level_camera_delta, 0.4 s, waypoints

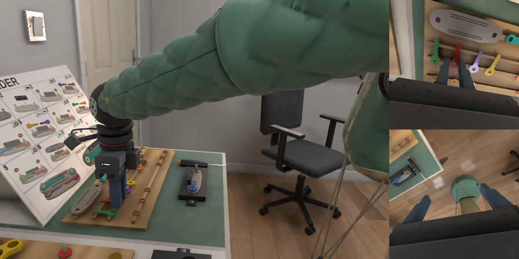R 143 76 916, 0 100 0, 34 0 94, 110. L -150 342 528, 0 100 0, 8 0 100, 21. Base. Camera 1190, 1 32 95, 100 -4 0

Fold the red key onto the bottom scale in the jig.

R500500500 L517474515500483501479 B500500500
